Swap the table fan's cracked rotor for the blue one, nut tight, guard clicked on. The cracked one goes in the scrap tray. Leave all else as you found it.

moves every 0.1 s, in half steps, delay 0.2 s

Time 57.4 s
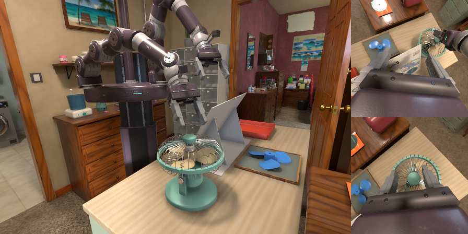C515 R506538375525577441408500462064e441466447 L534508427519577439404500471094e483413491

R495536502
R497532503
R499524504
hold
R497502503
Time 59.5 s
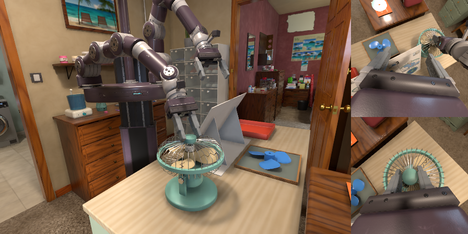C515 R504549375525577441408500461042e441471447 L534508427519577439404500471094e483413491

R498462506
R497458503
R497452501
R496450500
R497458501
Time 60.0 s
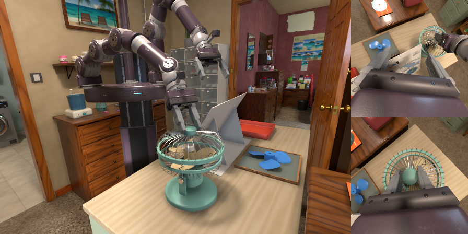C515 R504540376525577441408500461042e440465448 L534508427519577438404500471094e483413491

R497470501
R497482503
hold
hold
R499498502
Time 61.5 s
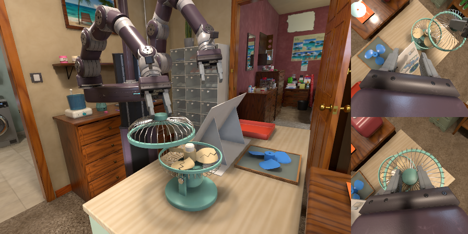C515 R476530379519576438404501471042e426443451 L529512420499583444401505509056e491414484

R383500518501518503500 L475518475512534496500
R384502521501518503500 L475518475511534494500
R384502521501520503500 L474518473511534494500
R384502521499522502500 L474518473513534494500
R385502519499522502500 L477520471514534493500
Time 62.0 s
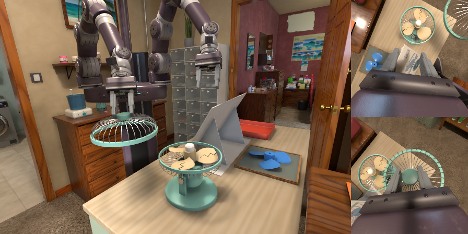C515 R446530384509577436401501487042e411435456 L523518413486590458409506542056e496417474

R382500520500524500500 L476522469512534492500
R387500520502524501500 L475522466512532492500
R391498519501524503500 L473524466513532490500
R400498518499524502500 L474526464511534487500
R414498515499522502500 L472528461511534487500
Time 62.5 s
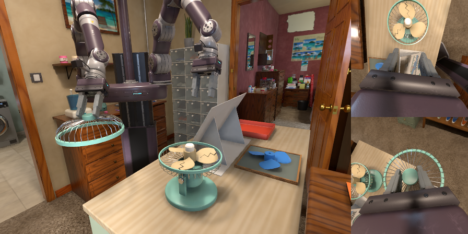C515 R416531388496577436400501507042e398431462 L517525403482595475428504569056e498423461

R431498511499518502500 L471528458511532487500
R449500510500514500500 L472532457511532487500
R472500506500508500500 L472536452510532487500
R488500504 L471538450510532487500
L471538450508528486500
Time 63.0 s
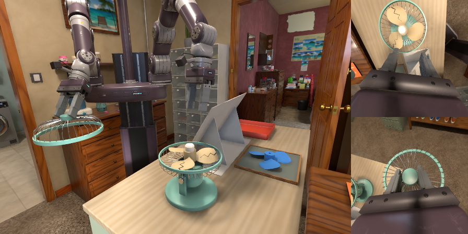C515 R400531391487577437402501521042e392431465 L509534391489599492454502589056e495432446

L472540452506526485500
L479538466505520487500
L485530477501514492500
L491516490500508496500
hold
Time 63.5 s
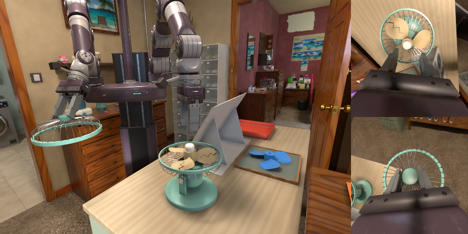C515 R400531391486577437402500522042e392431465 L503545380499600500474499597056e490444434

hold
hold
hold
hold
L503518499500500500492
L506540496
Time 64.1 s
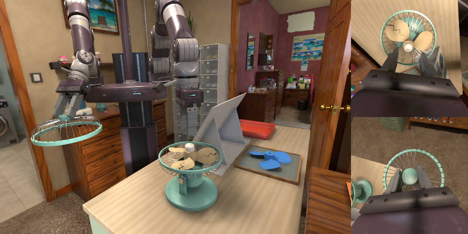C515 R400531391486577437402500522042e392431465 L503546379500600500475500597056e489444433

L505550498
L502546501
L499536502
L499524504
L499512502
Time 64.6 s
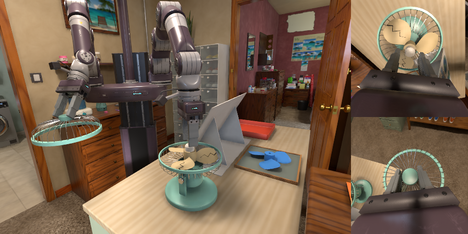C515 R400531391486577437402500522042e392431465 L504557379500600501475499597048e491452429

hold
hold
hold
L499498504500500500494
hold
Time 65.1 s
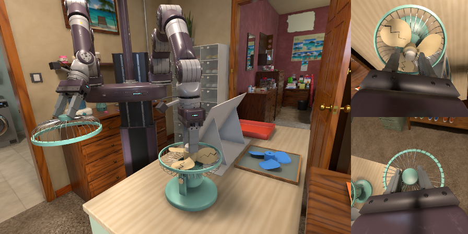C515 R400531391486577437402500522042e392431465 L504559378500600500475500597048e491453428

hold
hold
L497498501498524499500
L497498501498566499500
L499496502500594500500
L499496502500602500500
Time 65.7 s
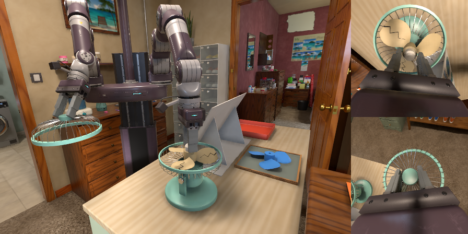C515 R400531391486577437402500522042e392431465 L504560379500600500489500599042e491453428

L499498502500606500500
L499498502501604498500
L499498502501604498500
L499498504500606500500
L499498504500604500500
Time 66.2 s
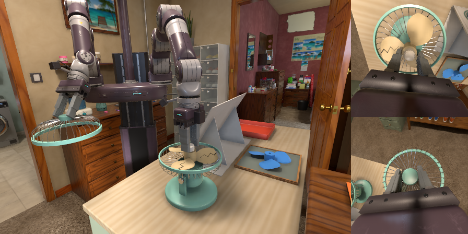C515 R400531391486577437402500522042e392431465 L504559378500600500576500565042e491453428

L499498502498602499500
L499498502498604499500
L499498502501604498500
L499498502501604498500
L499498502500604500500
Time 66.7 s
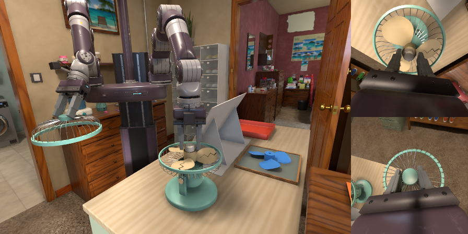C515 R400531391486577437402500522042e392431465 L504559379500600500596500472042e491453429

L499496502500606500500
L499496504498606499500
L499498504498604499500
L499498502501604498500
L499498502501580498500
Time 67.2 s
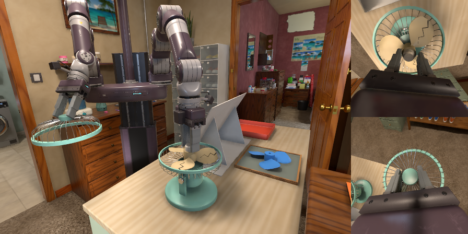C515 R400531391486577437402500522042e392431465 L504559379499600500520500402042e491453429

L497498501500538500500
hold
hold
L499498504498500499500
hold
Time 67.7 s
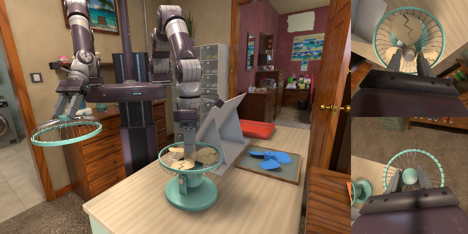C515 R400531391486577437402500522042e392431465 L504559378500600501483501401042e491454429

L499498502500500500500
hold
hold
L499498502500500500460
L499498504500500500460
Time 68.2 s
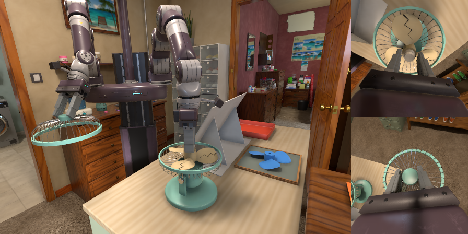C515 R400531391486577437402500522042e392431465 L504559378500600500483500401042e491454429

L499496502500500500471
hold
L499496502498476499500
L499496502500432500500
L499496502500402500500
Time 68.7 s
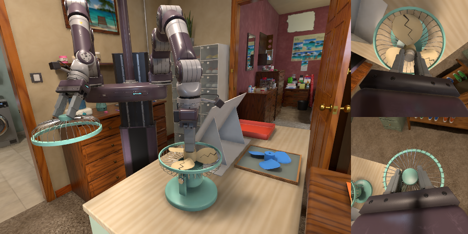C515 R400531391486577437402500522042e392431465 L504559379500600500489500401029e491454429

L497496501500394500500
L498496499500392500500
L498496499499392502500
L500496500499394502500
L501496498500392500500
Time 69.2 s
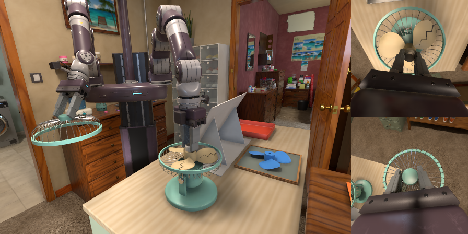C515 R400531391486577437402500522042e392431465 L504559379500600500576500435029e491454429

L501496498500392500500
L501496498497394501500
L501496498497394501500
L501494498497394501500
L503494499497394501500
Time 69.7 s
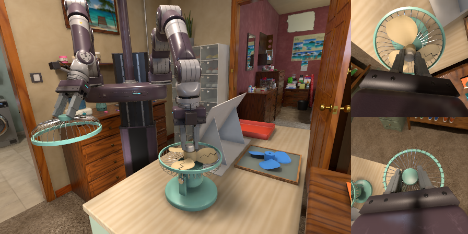C515 R400531391486577437402500522042e392431465 L504559379500600501595500530029e491454429

L503494499498392499500
L503494499498392499500
L504494500497392501500
L504494500498394499500
L504494500498394499500
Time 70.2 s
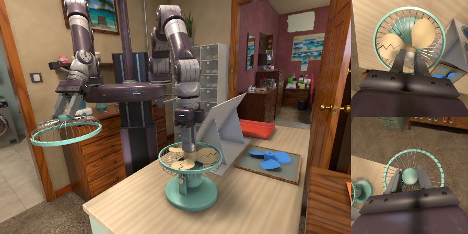C515 R400531391486577437402500522042e392431465 L503559379500600501525499597029e491454429

L504494501498394499500
L504494501498394499500
L504494501498394499500
L503494503500394500500
L503494503500394500500
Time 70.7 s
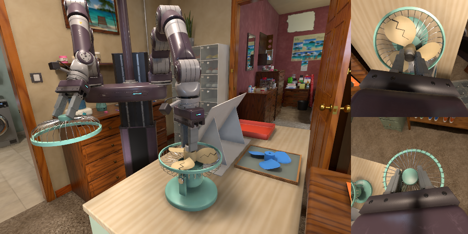C515 R400531390486577437402500522042e392431465 L503559378500600501431500573029e491454429

L503492503500394500500
L503492503500416500500
L502492505500460500500
L502492505498490499500
hold
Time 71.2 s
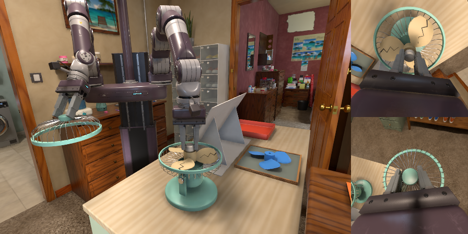C515 R400531390486577437402500522042e392431465 L504559378500600501400500504029e491454429

hold
L502494505500502500513
hold
hold
hold
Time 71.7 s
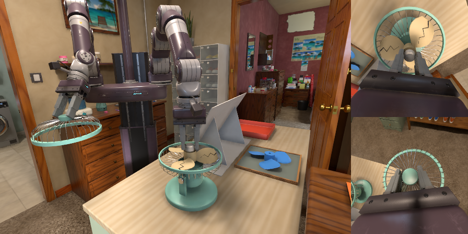C515 R400531391486577437402500522042e392431465 L504559379500600500400500503042e491453429

L498498499500524500500
L498498499501566498500
L497498501501596498500
L499498504500608500500
L499498504500606500500
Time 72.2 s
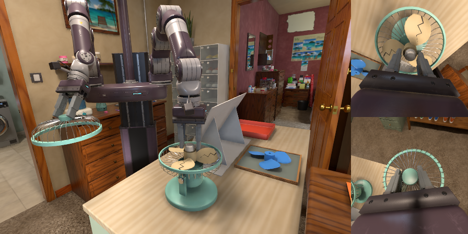C515 R400531390486577437402500522042e392431465 L504559378500600501411500545042e491454429

L499498504500606500500
L499498502500606500500
L499498502500608500500
L499500502500608500500
L499498502500608500500
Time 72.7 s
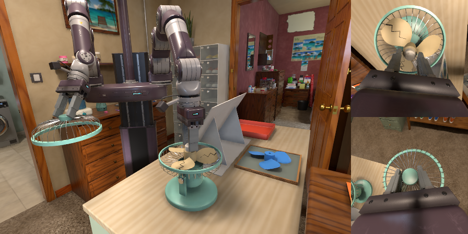C515 R400531391486577437402500522042e392431465 L504559379500600500490500600042e491454429

L499498502500606500500
L499498502498606499500
L499498504498608499500
L499498504500606500500
L499498502501608498500
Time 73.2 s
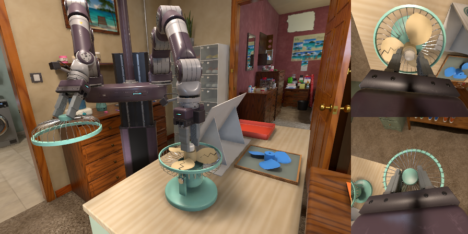C515 R400531391486577437402500522042e392431465 L504559378500600499579500561042e491454429

L499498502501606498500
L499498502500606500500
L499498504500606500500
L499498504500608500500
L497498501498606499500
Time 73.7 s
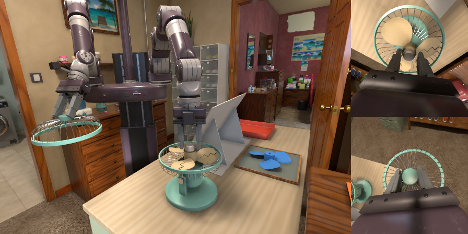C515 R400531391486577437402500522042e392431465 L504559379500600500590501456042e491454429

L499498502498606499500
L499498502499606497500
L499498502501606498500
L499498502500606500500
L499498502498582499500
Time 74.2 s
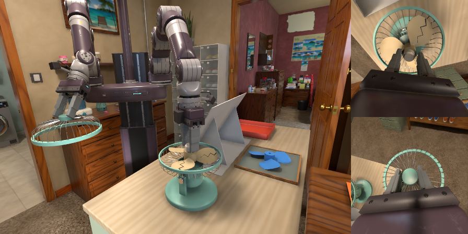C515 R400531391486577437402500522042e392431465 L504559379500600501511501401042e491454429

L499498502498540499500
hold
L499498504500500500500
hold
L499498502500500500460
L499498502500500500460
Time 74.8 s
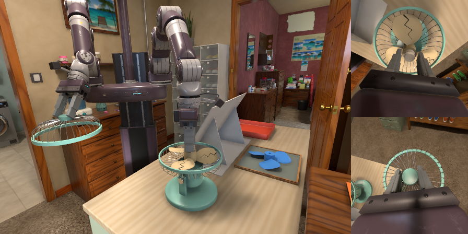C515 R400531391486577437402500522042e392431465 L504559379500600500483500401042e491454429

L499498502500500500467
hold
L499498502500476500500
L499498502500432500500
L499496502500402500500
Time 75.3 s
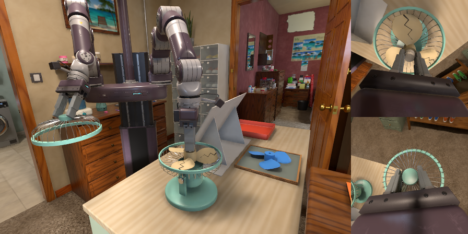C515 R400531391486577437402500522042e392431465 L504559379500600500497500400028e491454429

L499496502500394500500
L497496501500394500500
L498496499500394500500
L500496500499394502500
L500496500499392502500
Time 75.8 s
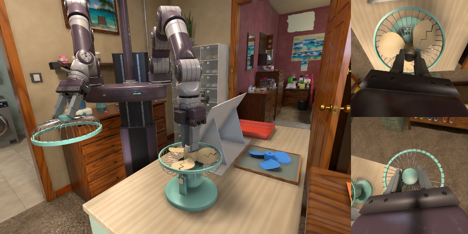C515 R400531391486577437402500522042e392431465 L504559379500600500576500435028e491454429

Re499500502 L500496500499392502500e502496494
L501496498499392502500
L501496498499392502500
L501496498499392502500
L503496499499394502500
